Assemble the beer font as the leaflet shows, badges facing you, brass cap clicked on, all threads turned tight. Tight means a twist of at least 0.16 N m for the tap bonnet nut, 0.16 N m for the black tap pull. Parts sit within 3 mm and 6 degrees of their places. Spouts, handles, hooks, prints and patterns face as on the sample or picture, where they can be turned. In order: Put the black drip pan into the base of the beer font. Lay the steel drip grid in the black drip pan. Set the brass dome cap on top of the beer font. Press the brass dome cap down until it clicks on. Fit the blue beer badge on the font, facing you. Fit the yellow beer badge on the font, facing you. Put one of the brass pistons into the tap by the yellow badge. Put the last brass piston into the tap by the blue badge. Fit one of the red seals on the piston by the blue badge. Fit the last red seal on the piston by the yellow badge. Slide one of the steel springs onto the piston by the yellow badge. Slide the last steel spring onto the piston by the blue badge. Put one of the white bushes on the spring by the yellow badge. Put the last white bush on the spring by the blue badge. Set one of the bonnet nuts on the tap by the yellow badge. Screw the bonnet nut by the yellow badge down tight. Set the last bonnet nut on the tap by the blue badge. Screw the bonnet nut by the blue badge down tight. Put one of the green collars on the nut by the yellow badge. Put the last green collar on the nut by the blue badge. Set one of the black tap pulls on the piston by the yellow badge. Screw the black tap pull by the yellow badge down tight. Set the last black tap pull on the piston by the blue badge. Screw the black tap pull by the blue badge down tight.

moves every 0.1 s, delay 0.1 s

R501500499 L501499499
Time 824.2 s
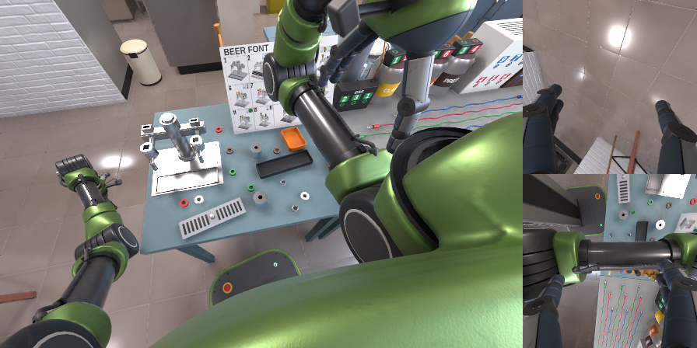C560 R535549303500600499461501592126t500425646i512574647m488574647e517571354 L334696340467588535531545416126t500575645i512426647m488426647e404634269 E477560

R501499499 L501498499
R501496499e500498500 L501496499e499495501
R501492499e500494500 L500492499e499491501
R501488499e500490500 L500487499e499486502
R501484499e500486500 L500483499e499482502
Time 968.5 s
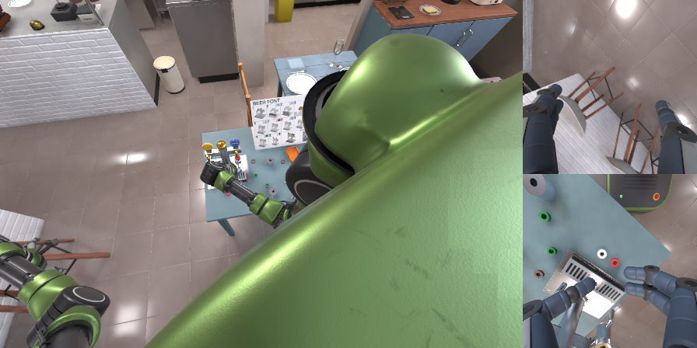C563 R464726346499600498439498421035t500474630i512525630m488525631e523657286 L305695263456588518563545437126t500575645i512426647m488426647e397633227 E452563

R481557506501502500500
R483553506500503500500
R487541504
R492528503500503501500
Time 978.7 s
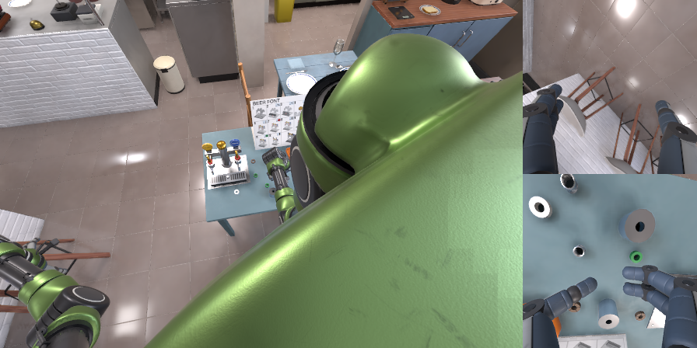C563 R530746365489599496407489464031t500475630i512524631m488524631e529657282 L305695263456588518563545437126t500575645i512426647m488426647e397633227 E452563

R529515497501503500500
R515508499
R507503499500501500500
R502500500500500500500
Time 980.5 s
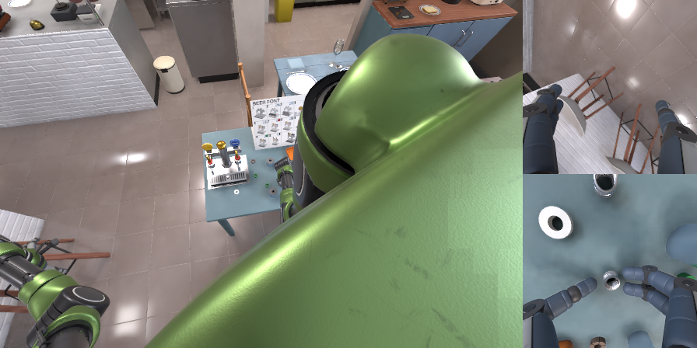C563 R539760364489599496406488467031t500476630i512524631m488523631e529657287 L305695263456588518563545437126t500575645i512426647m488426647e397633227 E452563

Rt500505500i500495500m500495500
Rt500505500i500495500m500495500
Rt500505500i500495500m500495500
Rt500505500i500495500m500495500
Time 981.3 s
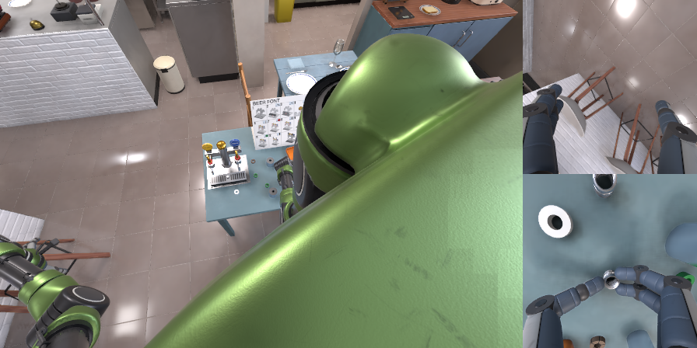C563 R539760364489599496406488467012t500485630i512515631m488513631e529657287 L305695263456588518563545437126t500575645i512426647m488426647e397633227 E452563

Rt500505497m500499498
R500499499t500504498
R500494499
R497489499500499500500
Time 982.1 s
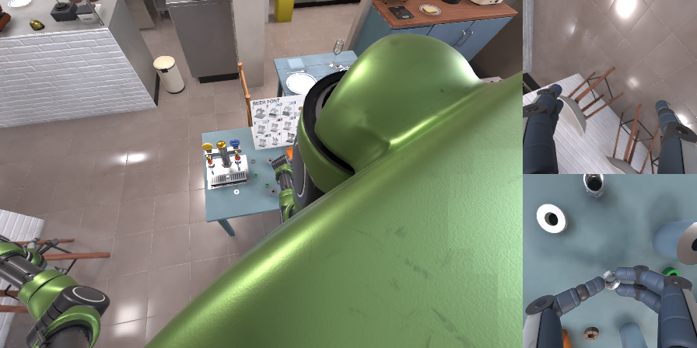C563 R530753364489599496407489464011t500486629i512515631m488514630e529657284 L305695263456588518563545437126t500575645i512426647m488426647e397633227 E452563

R443466503500497501500t500504498m500498499
R441465503500497501500i500496498m500497499
R441464503
R442464503499498501500
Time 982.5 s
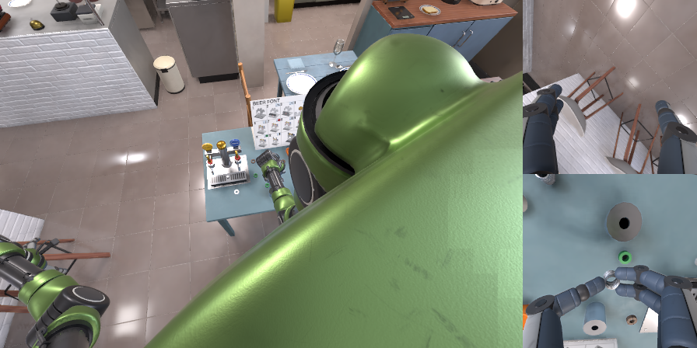C563 R510742366490599496409489461011t500486629i512515631m488514630e528657284 L305695263456588518563545437126t500575645i512426647m488426647e397633227 E452563

R442463504499498501500
R442464505499498501500
R442463506500498501500
R442464505499498501500
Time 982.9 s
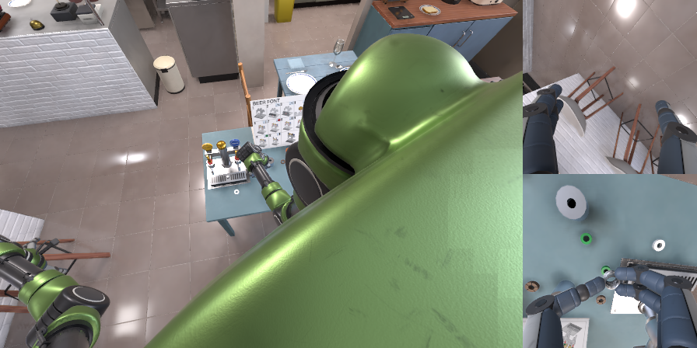C563 R492731367490599496409489459011t500486629i512515631m488514630e524657290 L305695263456588518563545437126t500575645i512426647m488426647e397633227 E452563

R442464506499498501500
R442465507499498501500
R442466507500498500500
R441467508500498500500
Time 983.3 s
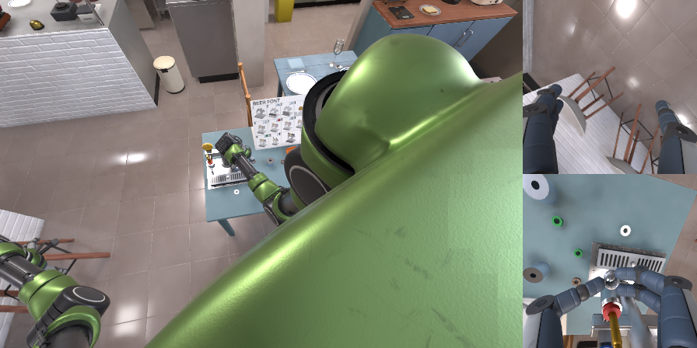C563 R472718370490599495410489457011t500486629i512515631m488514630e515654299 L305695263456588518563545437126t500575645i512426647m488426647e397633227 E452563

R441469509500498500500
R440471511500497501500
R442475513500497501500
R445479514500497501500
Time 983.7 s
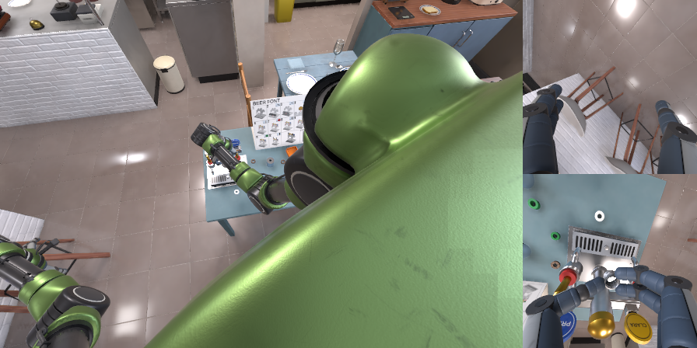C563 R451708374490599495412489454011t500486629i512515631m488514630e501648309 L305695263456588518563545437126t500575645i512426647m488426647e397633227 E452563

R458487512500497501500
R472494509500496500500
R487499505
hold
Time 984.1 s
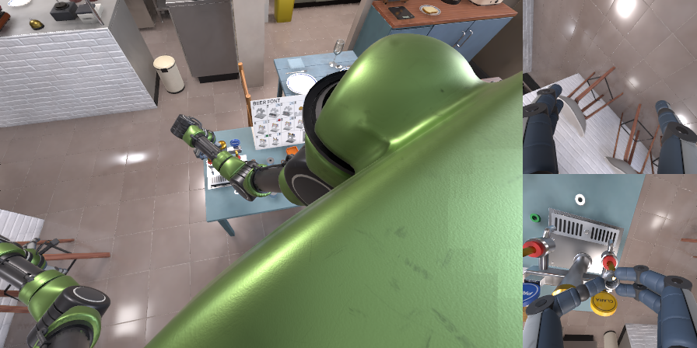C563 R436704378491599495414489451011t500486629i512515631m488514630e492642315 L305695263456588518563545437126t500575645i512426647m488426647e398633227 E452563

R500500500500500501500
hold
hold
R502502499
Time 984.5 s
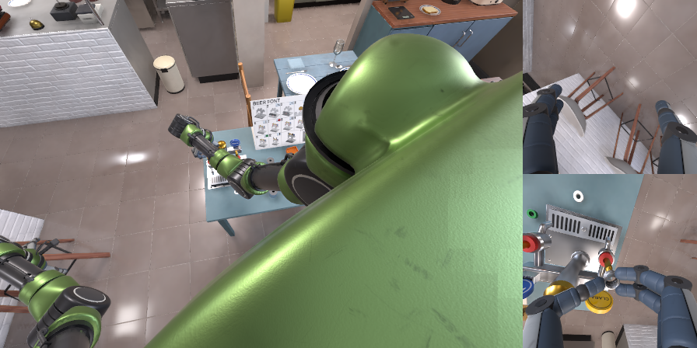C563 R436704378490599495414488451011t500486629i512515631m488514630e491642315 L305695263456588518563545437126t500575645i512426647m488426647e397633227 E452563

R502506499
R502513499
R501520500
R501527500
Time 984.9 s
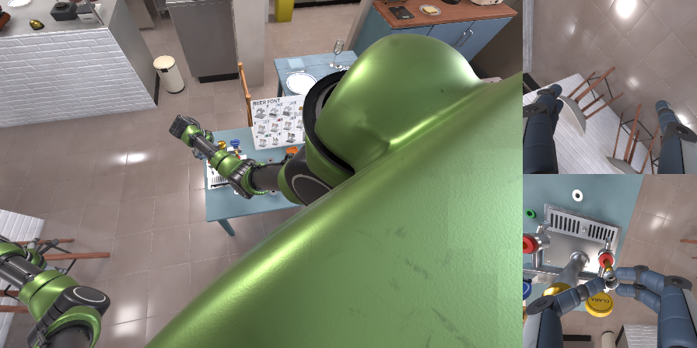C563 R436707378490599494414488451011t500486629i512515631m488514630e491642315 L305695263456588518563545437126t500575645i512426647m488426647e397633227 E452563

R501530500
R501528499
R501521499500500501500
R501512499
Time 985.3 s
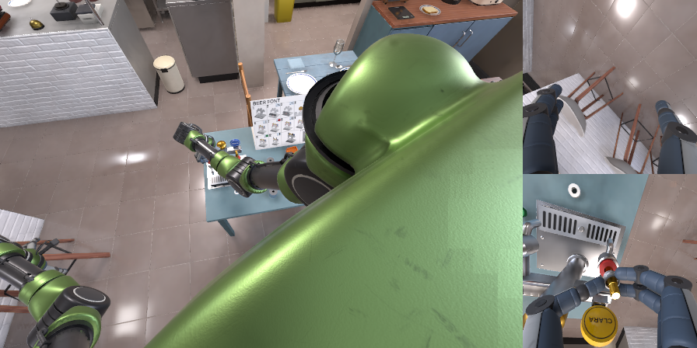C563 R436718378490599494414488450011t500486629i512515631m488514630e490641317 L305695263456588518563545437126t500575645i512426647m488426647e397633227 E452563

hold
hold
Rt500503499i500495497
hold
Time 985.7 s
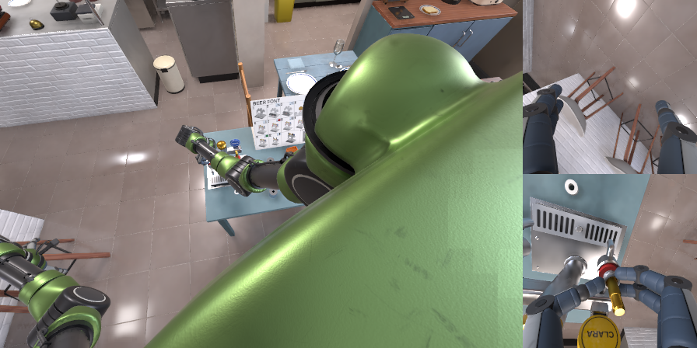C563 R436720378489599494414488451011t500486629i512515631m488514630e489641317 L305695263456588518563545437126t500575645i512426647m488426647e397633227 E452563

Rt500502499i500496498m500498499
Rt500501500i500499500m500499500
Rt500499500i500501500m500501500
R502498500t500498500i500502500m500503500
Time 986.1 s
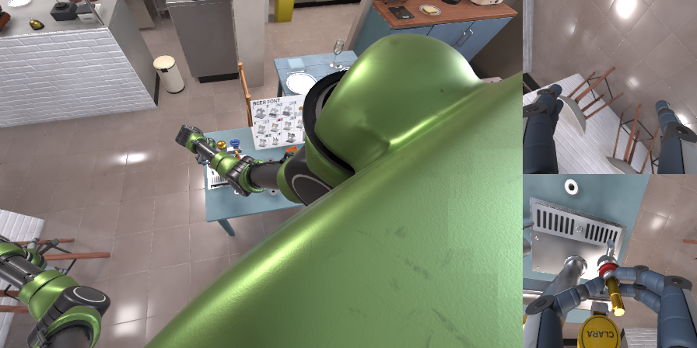C563 R436720378489599494414488451012t500485630i512515631m488514630e490640317 L305695263456588518563545437126t500575645i512426647m488426647e398633227 E452563

Rt500497499i500504500m500504500
Rt500496500i500505500m500505500
Rt500494500i500505500m500505500
hold
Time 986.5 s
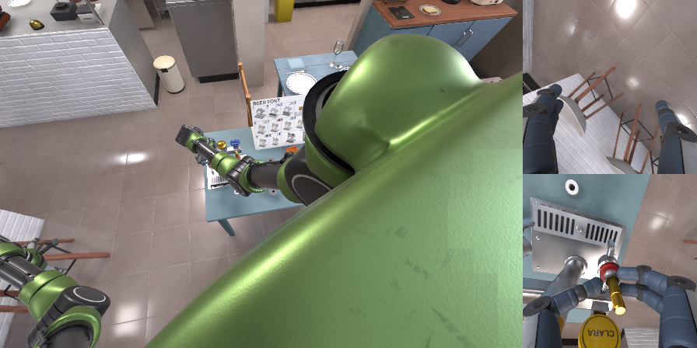C563 R436719378489599494414488450021t500481629i512520631m488519630e490641317 L305695263456588518563545437126t500575645i512426647m488426647e397633227 E452563

hold
R501492499t500497500i500502500m500503500
R501483499
R501471499
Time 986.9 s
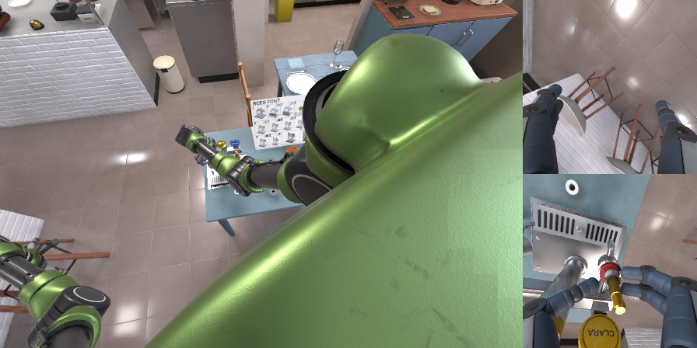C563 R436718378489599494414488451028t500477629i512522631m488522630e490641316 L305695263456588518563545437126t500575645i512426647m488426647e398633227 E452563

R502464499500501500500
R506464499500504500500
R513471497500509500500
R528486493500514500500
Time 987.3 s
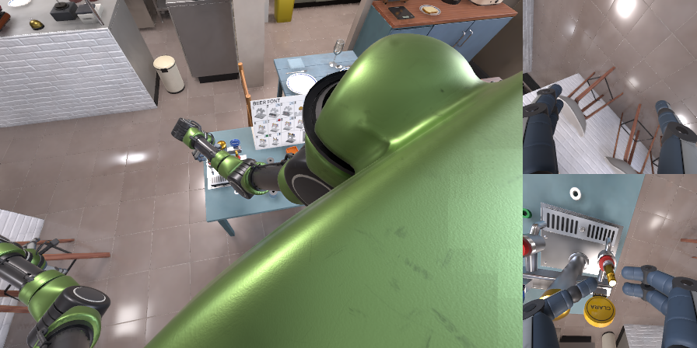C563 R437707378489599495413488453030t500476629i512523631m488523630e492643315 L305695263456588518563545437126t500575645i512426647m488426647e397633227 E452563

R543500489500517500500
R556514485500517500500
R561521483500515501500
R562525483500514501500
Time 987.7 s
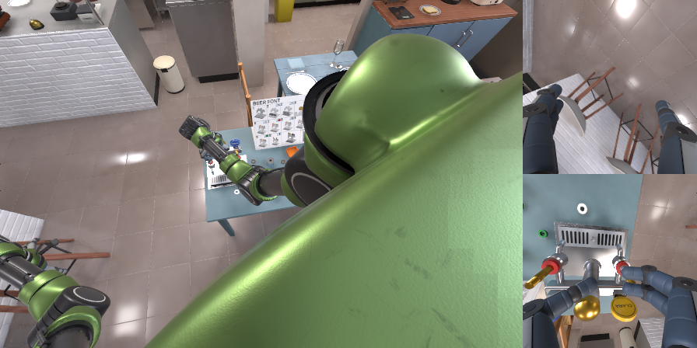C563 R451707374488599497405488470030t500476629i512523631m488523630e504650307 L305695263456588518563545437126t500575645i512426647m488426647e398633227 E452563

R562527483500514500500
R561527483499514499500
R561528482499513499500
R560528482499513499500
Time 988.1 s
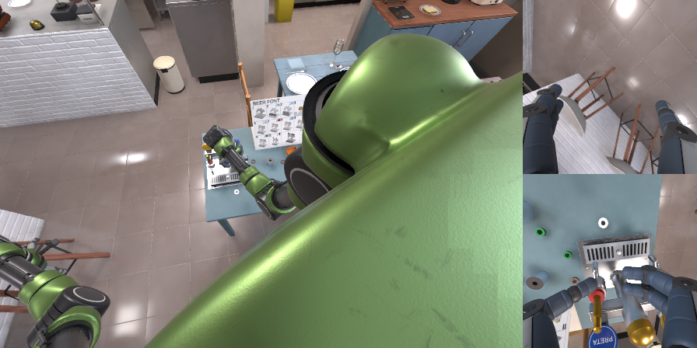C563 R472716368487599499402487487030t500476629i512523631m488523630e517655297 L305695263456588518563545437126t500575645i512426647m488426647e397633227 E452563

R560529481499513499500
R560528481500513499500
R561528481500513500500
R561528480500513500500
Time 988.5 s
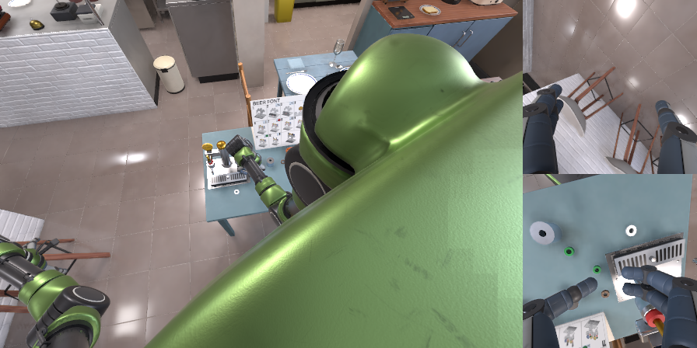C563 R493726361488599500401488503030t500476629i512523631m488523630e526657287 L305695263456588518563545437126t500575645i512426647m488426647e397633227 E452563

R560528480500514500500
R560528479500514499500
R560528479500515499500
R560527478500517499500
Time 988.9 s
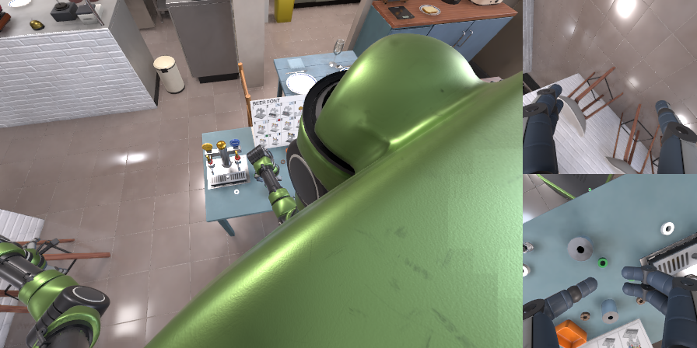C563 R514736354488599502403487519030t500476629i512523631m488523630e530657277 L305695263456588518563545437126t500575645i512426647m488426647e397633227 E452563

R560526477501519499500
R560525475501523499500
R558524474500527499500
R549519477500532500500
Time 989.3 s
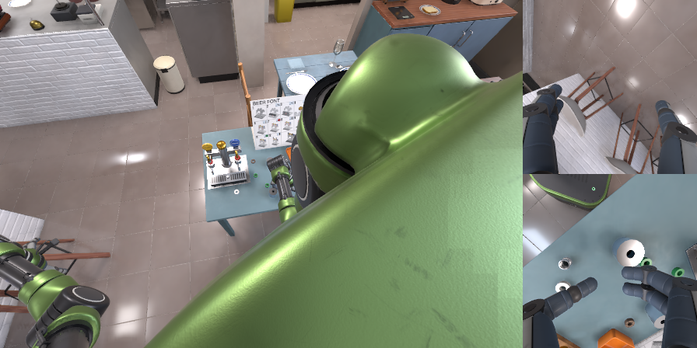C563 R534746346488599505410487542030t500476629i512523631m488523630e529656270 L305695263456588518563545437126t500575645i512426647m488426647e397633227 E452563

R538514481500534500500
R523508488500529499500
R511505494499521499500
R504502498499511499500
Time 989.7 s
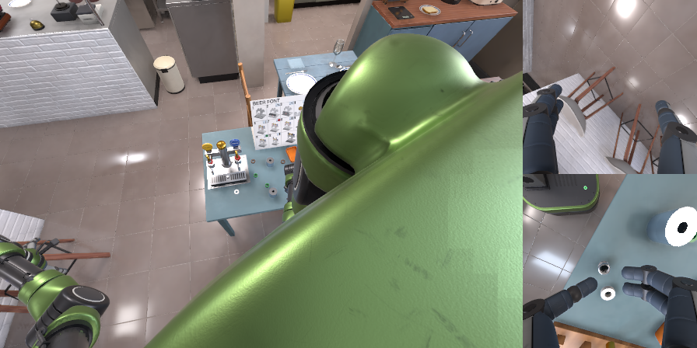C563 R546750340491599509432487572030t500476629i512523631m488523630e527656271 L305695263456588518563545437126t500575645i512426647m488426647e397633227 E452563

hold
R501500499500501500500
hold
hold
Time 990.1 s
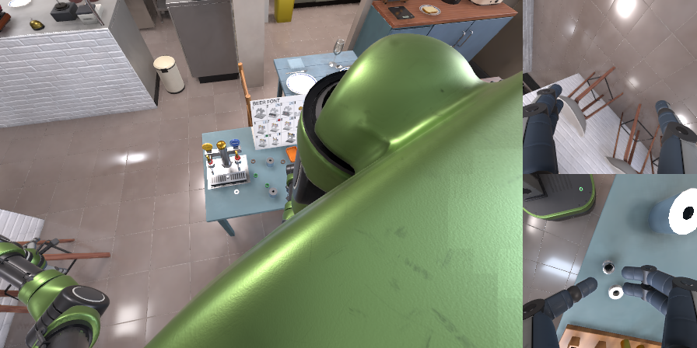C563 R546751340492599509437488577030t500476629i512523631m488523630e527657271 L305695263456588518563545437126t500575645i512426647m488426647e397633227 E452563

R500504500
R499509500
R499516501501500500500
R500520500
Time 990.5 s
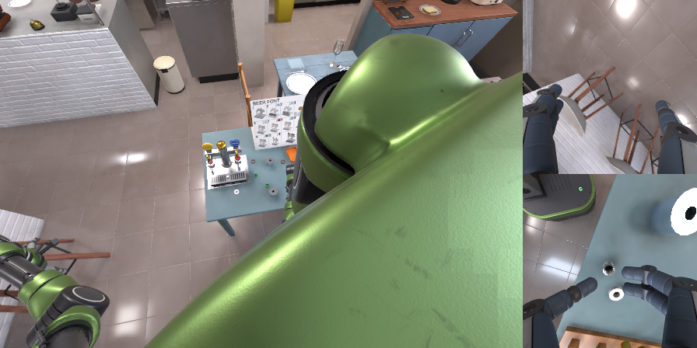C563 R546753340492599509437488577030t500476629i512523631m488523630e527657273 L305695263456588518563545437126t500575645i512426647m488426647e397633227 E452563

R500520500
R500517499
hold
R501504500
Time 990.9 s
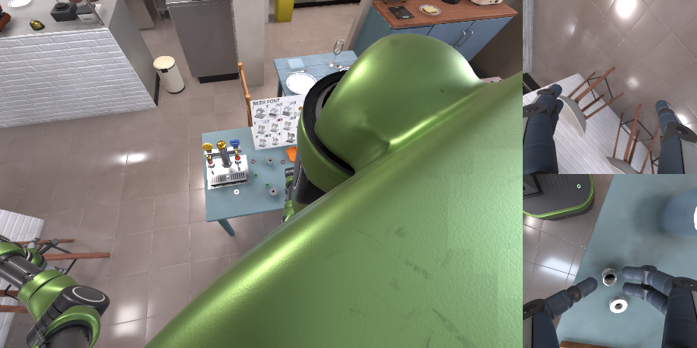C563 R546760340492599510437488577030t500476629i512523631m488523630e528657276 L305695263456588518563545437126t500575645i512426647m488426647e397633227 E452563

hold
hold
hold
R501500499t500505500i500495500m500495500
R501500498
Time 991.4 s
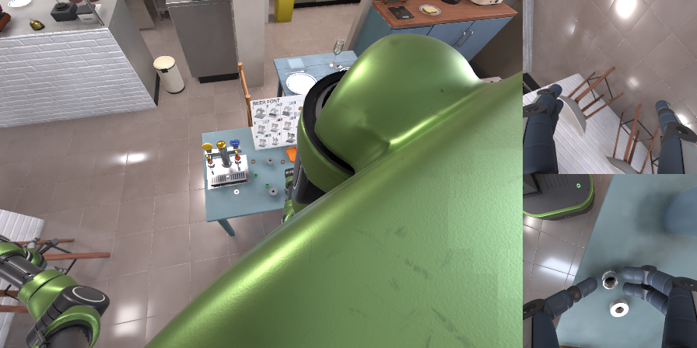C563 R546760340492599510437487577028t500477629i512522631m488522630e528657276 L305695263456588518563545437126t500575645i512426647m488426647e397633227 E452563

Rt500505500i500495500m500495500
Rt500505500i500494500m500495500
Rt500505500i500495500m500495500
Rt500505500i500494500m500495500
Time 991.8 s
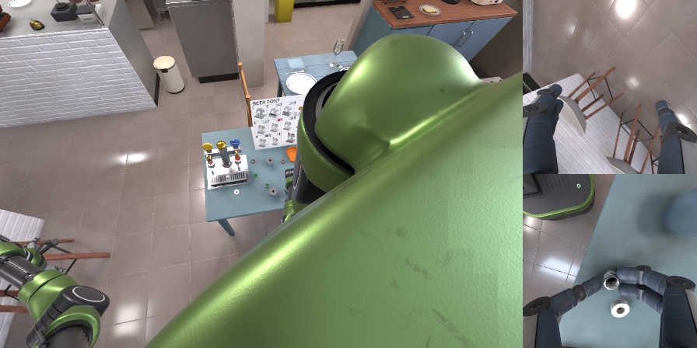C563 R546760339492599510437488577015t500483630i512515631m488516630e528657276 L305695263456588518563545437126t500575645i512426647m488426647e397633227 E452563

Rt500505500i500494499m500495500
Rt500501499i500499499m500499500
Rt500503498i500498498m500499499
Rt500505496i500497497m500497497
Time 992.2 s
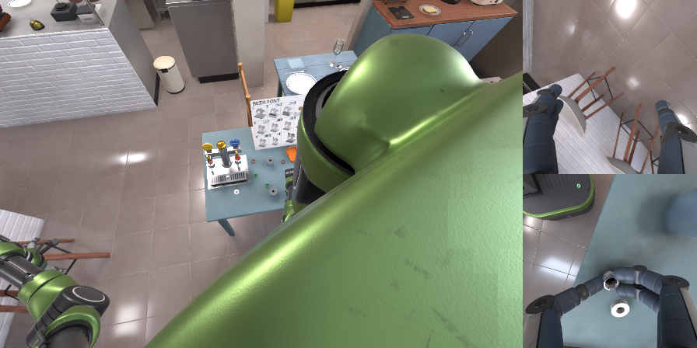C563 R546760339492599510437488577012t500485630i512513631m488514631e528657276 L305695263456588518563545437126t500575645i512426647m488426647e397633227 E452563

Ri500497498m500497498
R501499500i500496498m500496498
R501495500
R500490500500498500500
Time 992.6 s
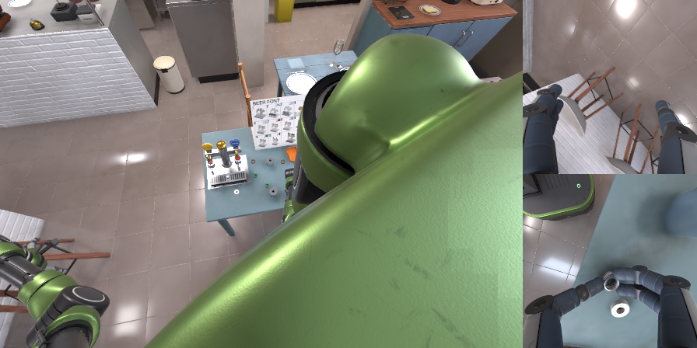C563 R546759340492599510437487577011t500486628i512513630m488514630e528657275 L305695263456588518563545437126t500575645i512426647m488426647e397633227 E452563

R494487501500490500500t500504499
R486485505500480500500
R472478511500473500500
R460470516500470500500
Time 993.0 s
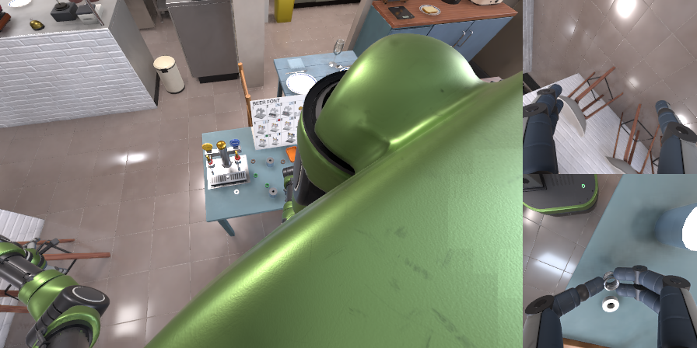C563 R540753342490599508421488560011t500486629i512513630m488514630e528657272 L305695263456588518563545437126t500575645i512426647m488426647e397633227 E452563

R452464521500471500500
R450462523500474500500
R450461525500477501500
R451460526500478501500
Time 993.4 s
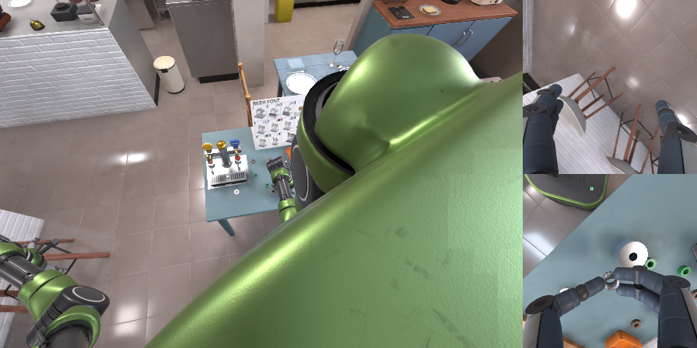C563 R523740351489599504406488532011t500486629i512513630m488514630e531657273 L305695263456588518563545437126t500575645i512426647m488426647e397633227 E452563

R452460527500479501500
R453460527500480501500
R453460528500480501500
R454460528500480501500
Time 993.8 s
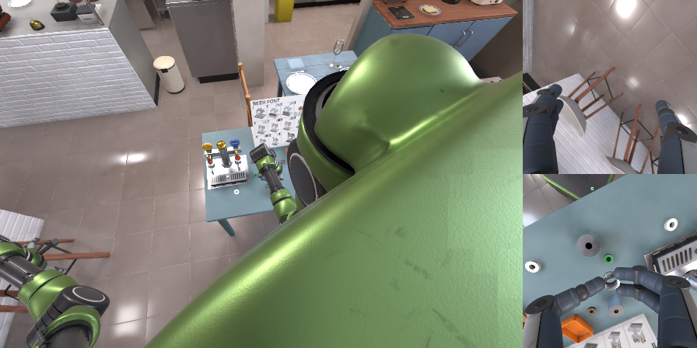C563 R508728359488599502401488511011t500486629i512513630m488514630e529657281 L305695263456588518563545437126t500575645i512426647m488426647e397633227 E452563

R454460530500479501500
R454461530500478501500
R453462531500476500500
R453464532501474500500
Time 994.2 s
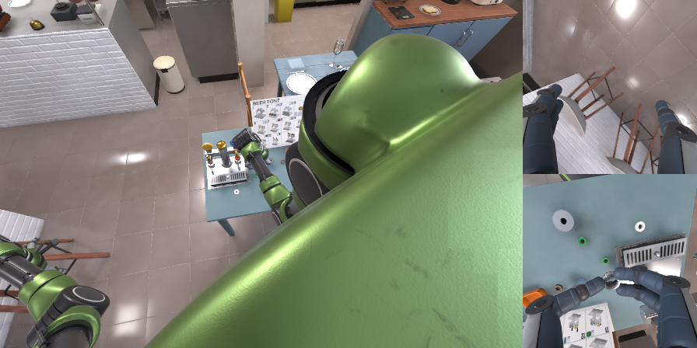C563 R489713371488599498403488481011t500486629i512513630m488514630e523656293 L305695263456588518563545437126t500575645i512426647m488426647e397633227 E452563

R452467533501469500500
R454472532500465501500
R461480527500462500500
R471489520500463500500
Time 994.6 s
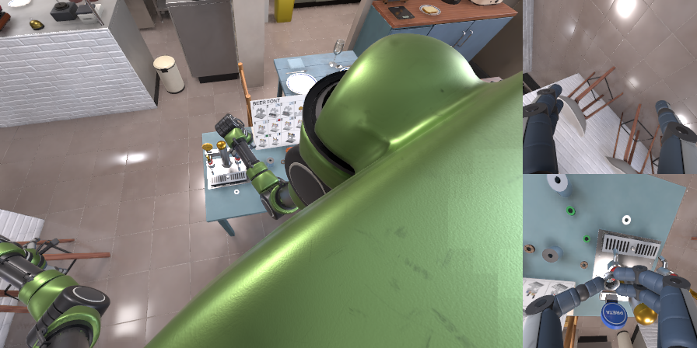C563 R474704382490599493419488442011t500486629i512513630m488514630e514653304 L305695263456588518563545437126t500575645i512426647m488426647e397633227 E452563

R484497511501470500500
R493500505501479501500
R499501500501489501500
Rt500505497i500497499
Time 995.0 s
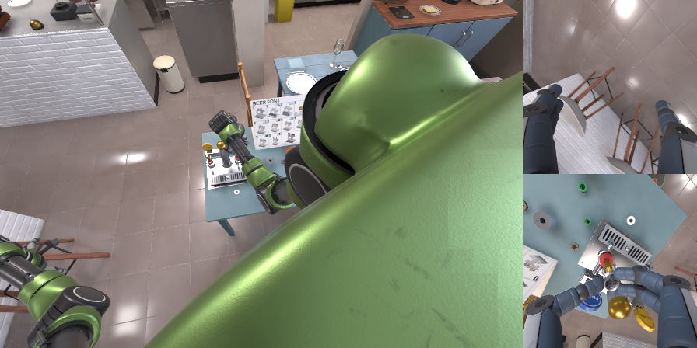C563 R471704384492599491435488425011t500486629i512513630m488514630e513653305 L305695263456588518563545437126t500575645i512426647m488426647e397633227 E452563

hold
hold
R501502500
R501504499
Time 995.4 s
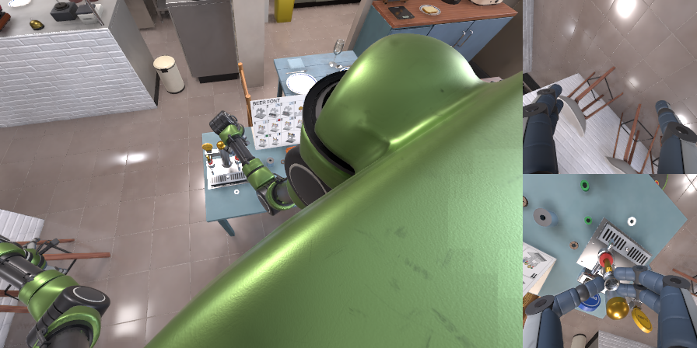C563 R471704384492599491436488424011t500486629i512513631m488514630e513653305 L305695263456588518563545437126t500575645i512426647m488426647e397633227 E452563

R501506499
R501509499
R501515499
R501523499
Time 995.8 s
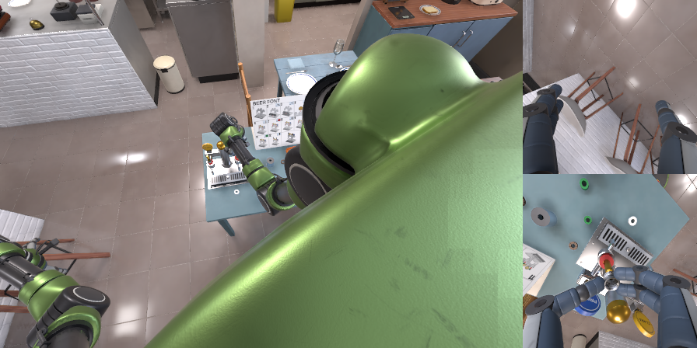C563 R471707384492599491436488424011t500486629i512513631m488514630e513653304 L305695263456588518563545437126t500575645i512426647m488426647e397633227 E452563

R501528499
R501529500
R501524500
R501518500500500500500
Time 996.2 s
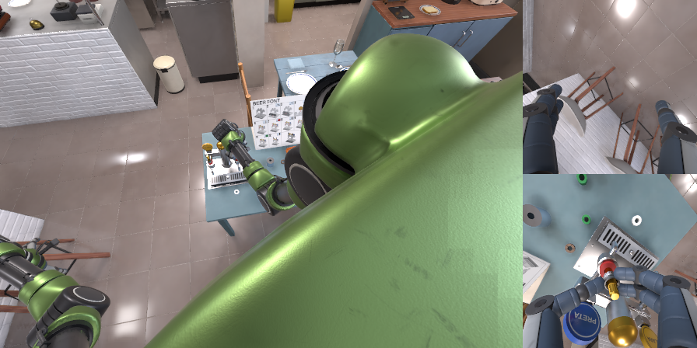C563 R471718384492599491436488424011t500486629i512513631m488514630e513653305 L305695263456588518563545437126t500575645i512426647m488426647e397633227 E452563

hold
R501504499t500504499m500495498
hold
hold
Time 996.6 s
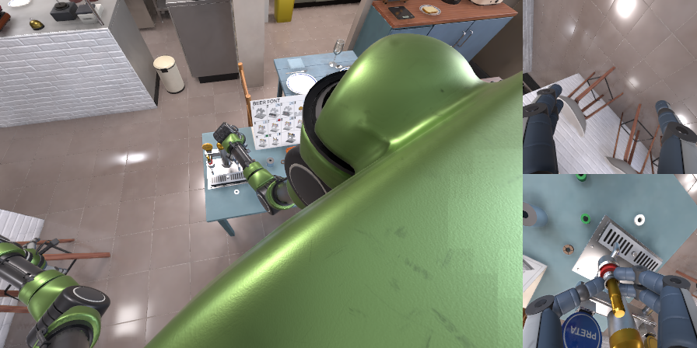C563 R471720384492599491436488424011t500486629i512513631m488514630e513653305 L305695263456588518563545437126t500575645i512426647m488426647e397633227 E452563

hold
Rt500503498i500497499m500496498
R501498500t500501499i500499499m500499499
Rt500499500i500501500m500501500
Rt500498500i500502500m500502500
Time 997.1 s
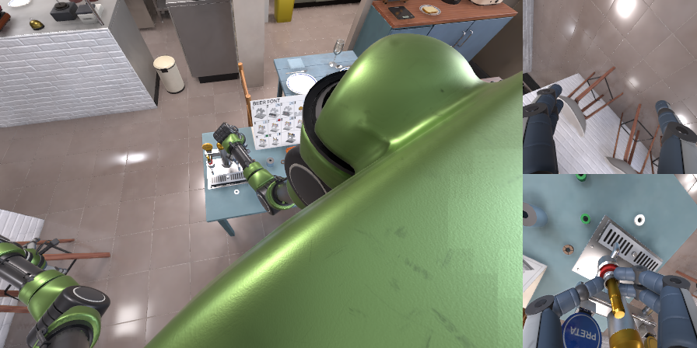C563 R471720384492599491436488424013t500485630i512514631m488515630e513653305 L305695263456588518563545437126t500575645i512426647m488426647e397633227 E452563

Rt500497500i500504500m500504500
Rt500496500i500505500m500505500
Rt500494500i500506500m500506500
Rm500503500
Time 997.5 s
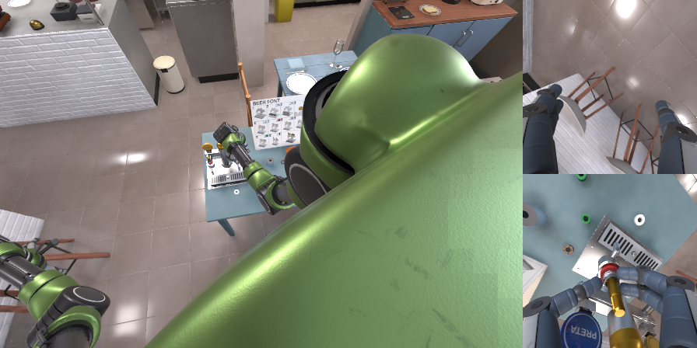C563 R471720384492599491436488424022t500480630i512519631m488520631e513653305 L305695263456588518563545437126t500575645i512426647m488426647e397633227 E452563

hold
R501498499t500496500i500504500m500503500
R501492499t500495500i500506500m500505500
R501485499
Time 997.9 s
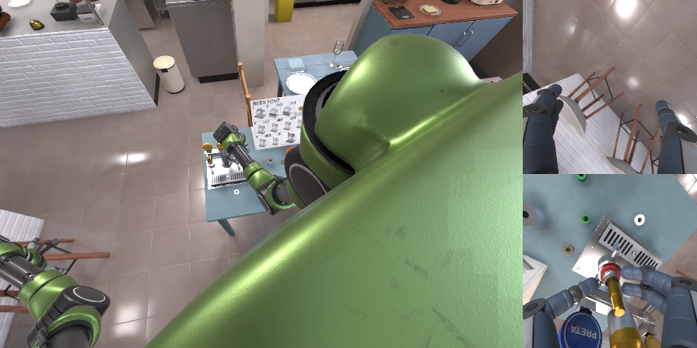C563 R471718384492599491436488424033t500474630i512525631m488524631e513653305 L305695263456588518563545437126t500575645i512426647m488426647e397633227 E452563

R501474499
R501467499
R502468496
R504477492500500499500
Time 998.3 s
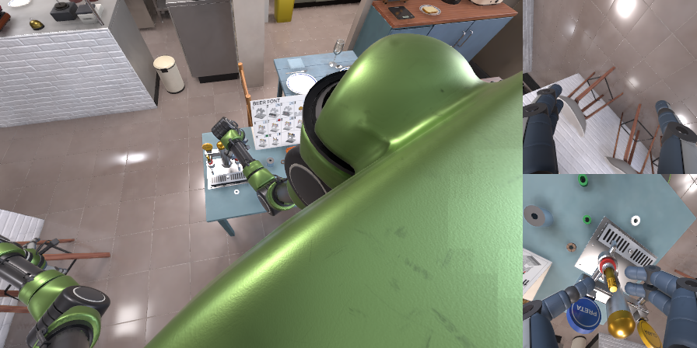C563 R471709384492599491436488424036t500473630i512527631m488526631e514653304 L305695263456588518563545437126t500575645i512426647m488426647e397633227 E452563

R507496480501500499500
R509514469502500498500
R507532461502500498500
R502543459502500498500
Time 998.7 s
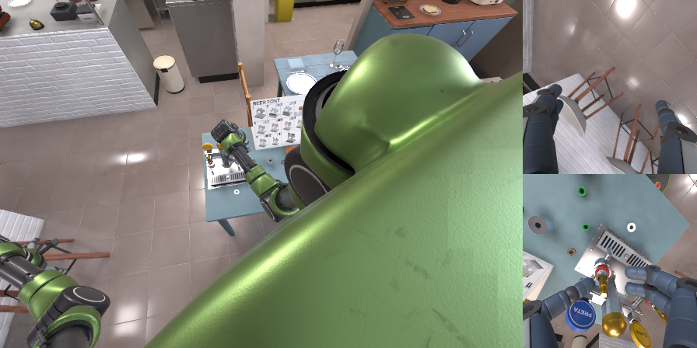C563 R473713373494600493436491424036t500473630i512527631m488526631e518655297 L305695263456588518563545437126t500575645i512426647m488426647e397633227 E452563

R496550461
R493554464501500499500
R491555467501500499500
R490555468502500499500
